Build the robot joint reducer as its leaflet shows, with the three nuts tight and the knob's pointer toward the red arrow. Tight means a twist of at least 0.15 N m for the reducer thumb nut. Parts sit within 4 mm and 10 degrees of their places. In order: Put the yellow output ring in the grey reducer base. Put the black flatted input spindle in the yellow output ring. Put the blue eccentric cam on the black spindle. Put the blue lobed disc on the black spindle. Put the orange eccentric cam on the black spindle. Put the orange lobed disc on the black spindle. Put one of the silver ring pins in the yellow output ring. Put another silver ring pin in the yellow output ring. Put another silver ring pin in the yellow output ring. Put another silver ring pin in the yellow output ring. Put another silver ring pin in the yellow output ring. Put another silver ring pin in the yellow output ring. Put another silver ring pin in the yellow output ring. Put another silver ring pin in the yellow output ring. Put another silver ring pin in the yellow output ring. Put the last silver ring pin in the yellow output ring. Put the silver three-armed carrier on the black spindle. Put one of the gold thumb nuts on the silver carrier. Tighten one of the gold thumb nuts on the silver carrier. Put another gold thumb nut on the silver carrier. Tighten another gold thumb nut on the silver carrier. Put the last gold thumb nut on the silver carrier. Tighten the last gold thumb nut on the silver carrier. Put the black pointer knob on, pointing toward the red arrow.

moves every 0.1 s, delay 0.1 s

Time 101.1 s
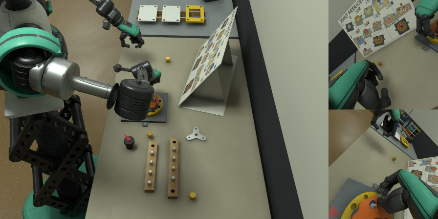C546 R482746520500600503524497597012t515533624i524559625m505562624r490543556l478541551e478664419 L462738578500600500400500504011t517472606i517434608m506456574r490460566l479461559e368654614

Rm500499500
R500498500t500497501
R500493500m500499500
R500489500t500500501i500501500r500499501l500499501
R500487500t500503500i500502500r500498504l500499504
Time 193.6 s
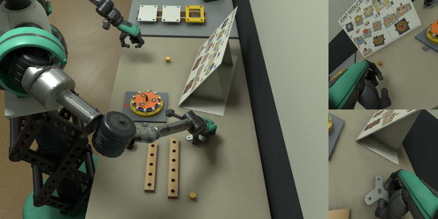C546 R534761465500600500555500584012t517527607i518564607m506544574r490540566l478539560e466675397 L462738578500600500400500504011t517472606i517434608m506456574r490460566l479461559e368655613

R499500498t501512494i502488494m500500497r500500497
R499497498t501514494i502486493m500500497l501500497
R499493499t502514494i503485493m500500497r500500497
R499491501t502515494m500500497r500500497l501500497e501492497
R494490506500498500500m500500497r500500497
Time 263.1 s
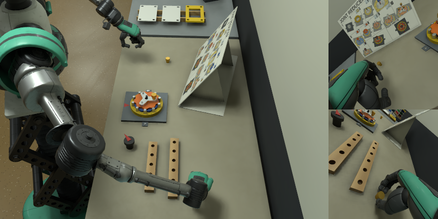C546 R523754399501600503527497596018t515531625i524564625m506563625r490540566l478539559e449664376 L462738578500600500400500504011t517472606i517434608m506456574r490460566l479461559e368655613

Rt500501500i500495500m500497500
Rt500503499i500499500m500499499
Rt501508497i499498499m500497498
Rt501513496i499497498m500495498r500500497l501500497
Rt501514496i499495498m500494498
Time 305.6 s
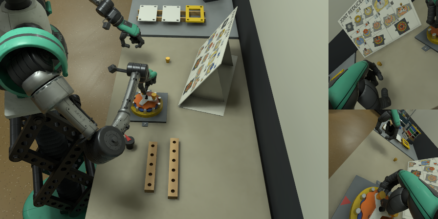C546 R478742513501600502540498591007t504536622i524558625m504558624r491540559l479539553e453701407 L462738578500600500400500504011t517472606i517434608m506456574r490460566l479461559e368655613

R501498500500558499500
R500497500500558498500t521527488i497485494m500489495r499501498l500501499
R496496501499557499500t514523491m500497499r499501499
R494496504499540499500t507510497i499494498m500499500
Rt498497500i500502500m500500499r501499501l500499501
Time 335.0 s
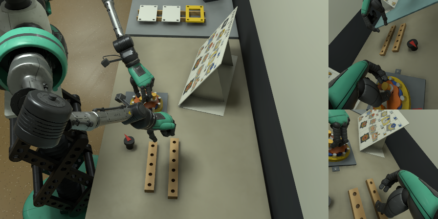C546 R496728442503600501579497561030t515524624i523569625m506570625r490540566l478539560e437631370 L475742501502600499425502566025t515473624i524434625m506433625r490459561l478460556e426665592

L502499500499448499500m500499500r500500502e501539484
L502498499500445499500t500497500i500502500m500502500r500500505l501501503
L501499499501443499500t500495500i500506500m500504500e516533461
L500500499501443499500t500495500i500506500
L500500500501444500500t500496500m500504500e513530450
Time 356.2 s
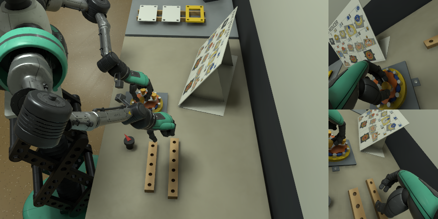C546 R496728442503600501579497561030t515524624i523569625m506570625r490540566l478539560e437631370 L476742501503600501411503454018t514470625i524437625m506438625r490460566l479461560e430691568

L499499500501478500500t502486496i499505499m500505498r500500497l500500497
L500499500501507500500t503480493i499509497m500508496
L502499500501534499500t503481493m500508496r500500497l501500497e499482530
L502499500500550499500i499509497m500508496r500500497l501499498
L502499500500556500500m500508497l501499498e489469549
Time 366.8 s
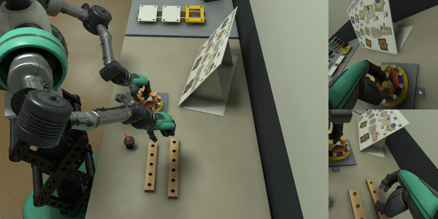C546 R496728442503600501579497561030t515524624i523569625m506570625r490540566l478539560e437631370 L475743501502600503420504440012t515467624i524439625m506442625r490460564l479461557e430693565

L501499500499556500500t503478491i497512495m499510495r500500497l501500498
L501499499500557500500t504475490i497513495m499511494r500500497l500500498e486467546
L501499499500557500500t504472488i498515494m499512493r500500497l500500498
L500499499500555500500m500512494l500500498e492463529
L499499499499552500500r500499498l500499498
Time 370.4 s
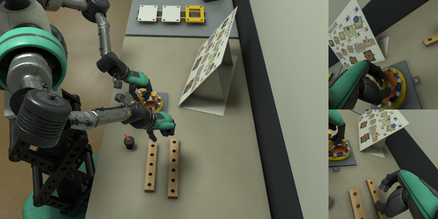C546 R496728442503600501579497561030t515524624i523569625m506570625r490540566l478539560e437631370 L475743501503600501400503496011t521467623i523438625m505444623r490460561l479460555e425681584

L500499497500556500500t494474488m500507496l500500498e492463529
L498499497499553500500t491475489i499519493m500505497r500499497l500500498
L499498497499544500500t496485495i498513496m500503499r500500499
L499497496499524499500t497498500i498504499m500499501r500500501l500500501e508475500
L499496496499506499500t498503501i498500500m500496501
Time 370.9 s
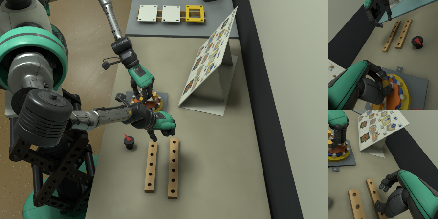C546 R496728442503600501579497561030t515524624i523569625m506570625r490540566l478539560e437631370 L476743502502600498435503576005t527463622i524437626m505450622r490460558l479460553e426663592

L498497497499500500500t497504501i499499500m500494502
Lt498504500i499499499m500493501
L498496496t499503500i499499499m500493501
L497496495t497505500i500497499m501487502r500500502l501500501
Lt494504501i501497500m501485502r500500503l501501503
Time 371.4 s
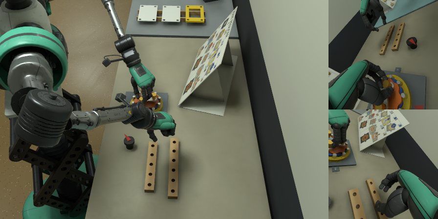C546 R496728442503600501579497561030t515524624i523569625m506570625r490540566l478539560e437631370 L476742501502600497436504577016t525469623i522434625m504443623r490460560l478460554e426663592

Lt493504501i501499500m502487502r500500504l500501504
Lt494502501i501501500m501495501r500499503l500500504
Lm501501501r500500502l500500502
Lt498501500r500500502l500500502
hold
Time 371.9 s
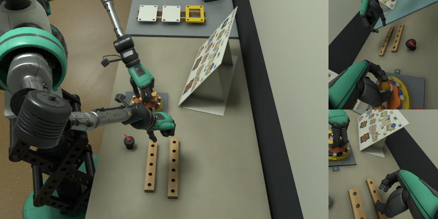C546 R496728442503600501579497561030t515524624i523569625m506570625r490540566l478539560e437631370 L475742501502600497436504577027t517473624i523432625m506430625r490459564l478461559e426663592

L501499500
Lt499500500
hold
L500500500
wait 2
L500501500500486500500
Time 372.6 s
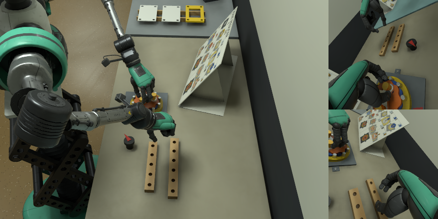C546 R496728442503600501579497561030t515524624i523569625m506570625r490540566l478539560e437631370 L475742501502600497436504577027t515474624i523433625m507432625r490460566l478461560e426663592

L500503500500466501500
L500502501500452500500e496540488
L501500500500447499500
L501499499500445499500
L500499499500445499500e514532458
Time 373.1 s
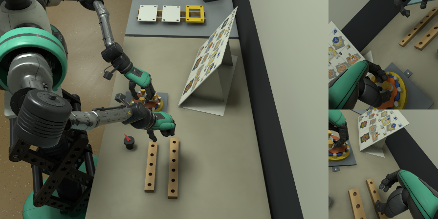C546 R496728442503600501579497561030t515524624i523569625m506570625r490540566l478539560e437631370 L476743501503600499401503516027t515474624i524433625m507432625r490460566l478461560e424678588

L499500499501445500500
L499500499501445500500e512527448
L498500500501449500500t500496500i500505500m500505500
L498500499501458500500m500505500e517500462
L498501498501464501500i500505500m500505500e532468472
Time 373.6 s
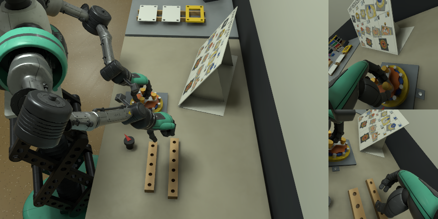C546 R496728442503600501579497561030t515524624i523569625m506570625r490540566l478539560e437631370 L475743501502600502436503423020t515471624i524436625m507436625r490460566l478461560e432692561

L500499500501462501500t500497500i500501500m500506500e536453472
L500498501501455501500t500497501m500505500e528456468
L499498500501457500500m500506500e518470471
L500498499500474500500t500497499i500503499m500502499
Lt502485494i499508497m499507496r500500498l501500498
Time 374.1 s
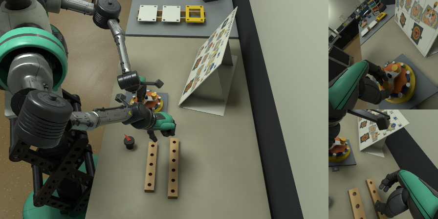C546 R496729442503600501579497561030t515524624i523569625m506570625r490540566l478539560e437631370 L475743501501600504497504400015t514469625i524437625m507441626r490460566l478461560e444675548

Lt504474489i498514495m499512493r500500497
L500499501500508500500t503479492i498511497m499510495l501499497
L501499501500529500500i498511497r500500497e500493515
L501499501500547500500t503478492i498512496m499509496r500500497l501500497
L502499501500554500500t502475490i498515495m500509496l500500498
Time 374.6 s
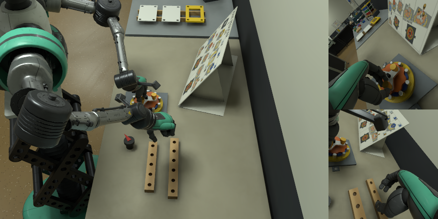C546 R496728442503600501579497561030t515524624i523569625m506570625r490540566l478539560e437631370 L475743501501600503461503408011t518467624i523437625m505445624r490460562l479460556e444672554

L503499500500555499500t500472488i498517494m500509495r500500497l500500498
L504498500500556499500t497471487i497518493l500500498
L504498499500556500500t494472487i497519493m500505497r500499497l500499498e488480542
L505498498500556500500t492473487i497520492m500502498l500499498e483482543
L504497497500556499500t489474488i498521492m501499500l500499498e482476540
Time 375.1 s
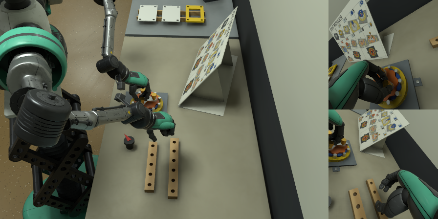C546 R496728442503600501579497561030t515524624i523569625m506570625r490540566l478539560e437631370 L475743502502600501401502484003t526463622i523436626m505453621r490459558l479460553e439661575

L503497497500556499500t486475489m501496502r499499499e484469532
L503496496500556499500
L502496495500557500500t481478489i496522491m501492504r499499499l500499499e496456506
L501495495499548500500t490487495i498514495m500494503e506453488
L501495496499526500500t496501500i500502499m500496502r501500500l500500501
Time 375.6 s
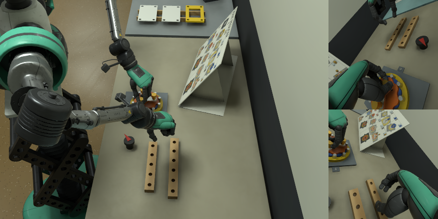C546 R496728442503600501579497561030t515524624i523569625m506570625r490540566l478539560e437631370 L476743502502600498427503568000t530456620i523437626m505460616r490458557l478459551e434647584

L501496497500507500500t500505501i501498500l500501501
L501496498t500507502i500496501m500492505
Lt499507502m500491505
L500496497t499505501i500497500m500490504
Lt495509502i500494500m500479507r499501502l501500502
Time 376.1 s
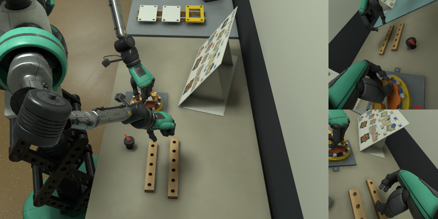C546 R496728442503600501579497561030t515524624i523569625m506570625r490540566l478539560e437631370 L475743502502600498436503577001t530463622i524434626m505459616r491458557l478459552e435640581

L500497496t491509502i500495499m501476507r499501504l501502503
Lt489508502i500498499m502466510l501501505
Lt491505502i500502500m502464511r500501506
Lt494503501i500503500m503461511l500500503
L503496492t497504500i499502500m503456510r500500504
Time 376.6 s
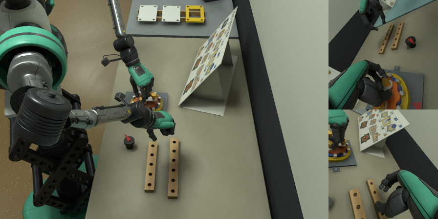C546 R496728443503600501579497561030t515524624i523569625m506570625r490540566l478539560e437631371 L475743503502600498435502576018t518473624i525428626m505452616r490460563l479461557e435639581

L506494492i499503499m503452510r500500502l500500502
L507492493499501499500i499504499m503454511
L503494497t499501500m500487502
L501491500i500499500m498517500
L498490501i500499500m498522499
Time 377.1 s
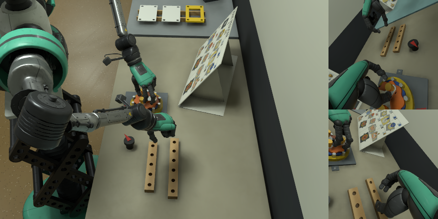C546 R496729441503600502579497561030t515524624i523569625m506570625r490540566l478539560e437631370 L477739501503600498436503577039t515476624i524431625m507414627r490460566l478461559e435636580

L497492501
L497495499m500507499
L497498497
hold
L500500499
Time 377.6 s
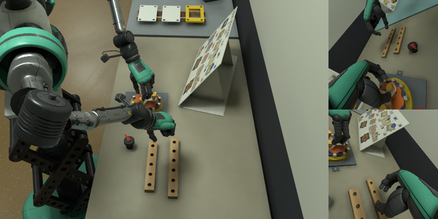C546 R496728442503600501579497561030t515524624i523569625m506570625r490540566l478539560e437631370 L475737501503600498436504577031t515476624i524430625m506430626r490460566l478461559e434635581

hold
hold
hold
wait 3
L499500500
hold
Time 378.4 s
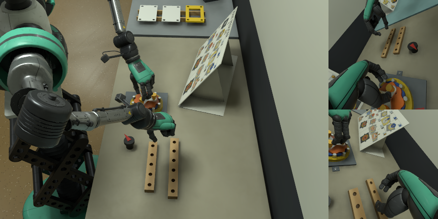C546 R496728442503600501579497561030t515524624i523569625m506570625r490540566l478539560e437631370 L476737501503600498436504577031t515476624i524430625m506430626r490460566l478461559e434635581

hold
hold
Re500501500 L500500499500478501500m500501499e497524511
L500501499500456501500t500495499i500502500m500504499e499543511
L501501500500446500500t500499500i499500500m500501500
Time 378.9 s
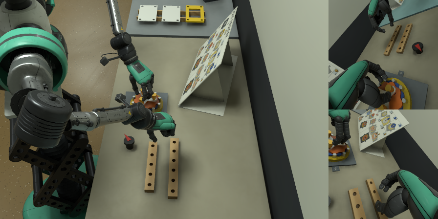C546 R496728442503600501579497561030t515524624i523569625m506570625r490540566l478539560e437631370 L475737500502600498421502561031t515476624i524430625m506430625r490460566l478461559e434639583

L501500500500444499500t501493498i499503499m500504499r500500499l501500499e514537481
L500501499500444499500t500501500i500501500m500499500r500500501l501500500e519531468
L500501499501444499500t500497500i500502500m500502500r500499500
L500502499501444500500t500494499i500503500m500503499r500499498l500500498e516531457
L499502500501444500500t500502501i500499501m500499501r500499500l500500501
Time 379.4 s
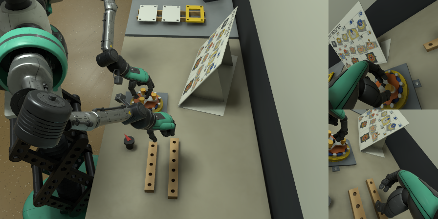C546 R496728442503600501579497561030t515524624i523569625m506570625r490540566l478539560e437631370 L476738501503600501407503464024t515472624i523433625m506433625r490460566l479461559e440658573

L499502500501443500500r500500501e507531459
L498502500501446500500i501498500m500497501
L498501499501465500500
L499500500501486500500
hold
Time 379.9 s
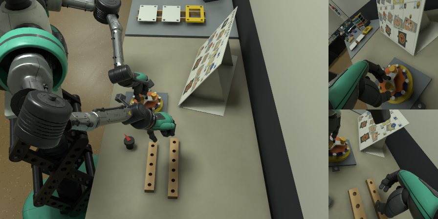C546 R496728442503600501579497561030t515524624i523569625m506570625r490540566l478539560e437631370 L475739501502600504464504407027t515474624i524432625m506432625r490459566l479461560e443674554

hold
L501503500
L503505499
L502506499
L501506500t500496500i500502500m500503500
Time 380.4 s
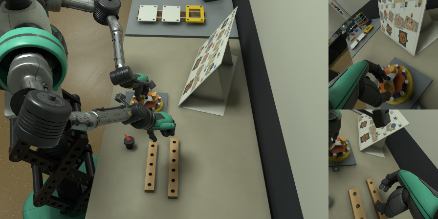C546 R496728442503600501579497561030t515524624i523569625m506570625r490540566l478539560e437631370 L476740500501600504464504407027t515474624i524432625m506432625r490459566l479461560e443674553

L500506501499500500500t500494500i500504500m500505500
L500504501m500505500
Lt500495500i500504500m500505500
L500500500t500501500i500504500m500505500
Lt500501500i500504500m500505500
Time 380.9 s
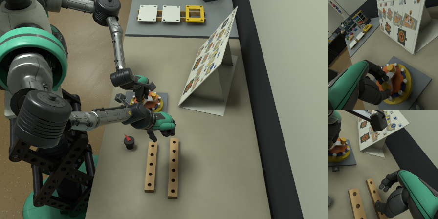C546 R496728442503600501579497561030t515524624i523569625m506570625r490540566l478539560e437631370 L476742501501600503464503407017t515470625i524437625m506438626r490459566l479461560e443675554

Li500504500m500500499
Li500504500m500500499
L500500500500504500500i500505500
L500500500500523500500t500497499i499500500m500501500e502486513
L499500500500544500500t501486496i498505498m499506498r500500498l500500498
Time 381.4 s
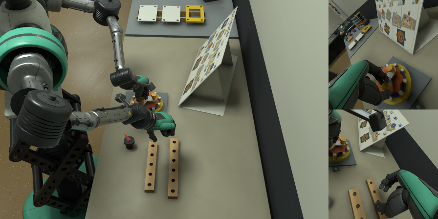C546 R496728442503600501579497561030t515524624i523569625m506570625r490540566l478539560e437631370 L476742501502600503451504413016t515471625i524442626m507438625r490459566l479461560e443673556

L498500500500554500500t502478493i498509496m499510496r500500497e498469535
L499499501500556500500t502473490i498513495m499514494l501500497
L499499501500557500500t500472488i498514494m500514493r500500497e490466539
L499499501500557499500t496472487i497515493r500500497l501500497
L500499500500557500500t492473488r500500497e483470536
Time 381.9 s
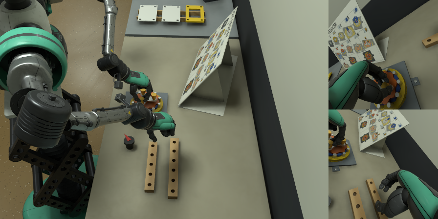C546 R496728442503600501579497561030t515524624i523569625m506570625r490540566l478539560e437631370 L476743501503600501401503486007t525464623i524442625m505442624r490460563l479461557e441660571

L499499500500557500500t488475489r500500497l500500498e485467526
L499498501500557500500t487476489i497513495m500513494r500500497l500500498
L499498502499552500500t495484493i498509496m500510495e498457496
L500497503499532500500t496497499i500501500m500504499r500500501l501500500
L502497505499510500500t502505501i501496501m499500500l500500501
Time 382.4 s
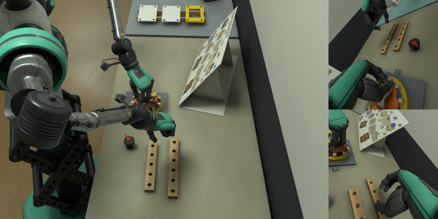C546 R496728441503600502579497561030t515524624i523569625m506570625r490540566l478539560e437631370 L475743500503600498436503577000t526458621i524446623m507441625r490460559l479460553e436639579

Li501496501m499499500
Lt499507501i500496500m500499499l500500501
L501498501t499505501i500497500m500499499
L500498500t498507501i500494500m500496499r500500501l501500501
Lt493508502i500492501m500495500r500500502l500500502
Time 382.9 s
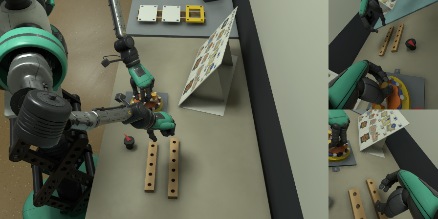C546 R496728442503600501579497561030t515524624i523569625m506570625r490540566l478539560e437631370 L475742501502600497436504577011t526465623i525440624m506438625r490460561l479460555e436638579

Lt491508502i499493501l500500503
Lt492505501i499497501r500500502
Lr500500502
L500498500t498502500i500498500m500498500l500500502
L500494500t499502500r500500502
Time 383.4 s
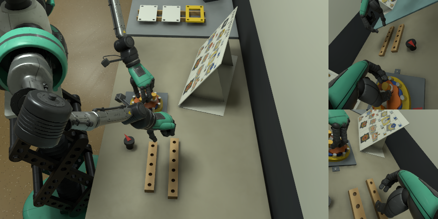C546 R496728442503600501579497561030t515524624i523569625m506570625r490540566l478539560e437631370 L475742501502600497436504577026t516474624i524432625m506432625r491460564l479461558e436638580

L500488499t499503500m500498500
L503483496500502500500t499507500i500493500m500493500r499500502
L507479492500505500500t499508500i500492500m500492500
L512471486500509500500r500500501
L516463481501512500500t500504500
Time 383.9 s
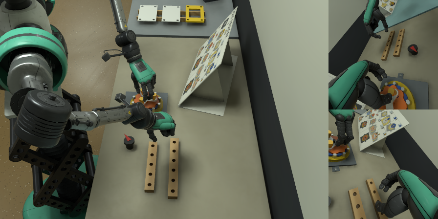C546 R496728442503600501579497561030t515524624i523569625m506570625r490540566l478539560e437631370 L478732498502600497442504581043t515482624i524424625m506424625r490460566l478461559e436625572

L517461477501515500500
L514467475500517500500e495463443
L503486471500522501500e503491462
L492507467500527501500e513515478
L485523465500531500500e519530485
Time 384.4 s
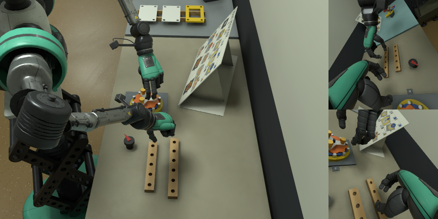C546 R496728441503600501579497561030t515524624i523569625m506570625r490540566l478539560e437631370 L483720485501600497470503595046t515484624i524423625m506423625r490460566l478461559e436610550

L482529463499532500500e521539485
L480531462499533500500e520545484
L479531461500533500500e517549481
L479530462500532500500e513550475
L481528465499529499500e507548474
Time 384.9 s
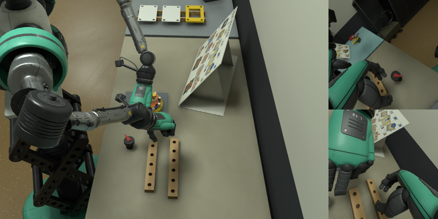C546 R496728442503600501579497561030t515524624i523569625m506570625r490540566l478539560e437631370 L472737462498600497536503593046t515484624i524423625m506423625r490460566l478461559e447636537

L486523474499523499500e503541479
L490517483500515500500e500530485
L495509492500507500500e500517492
hold
hold
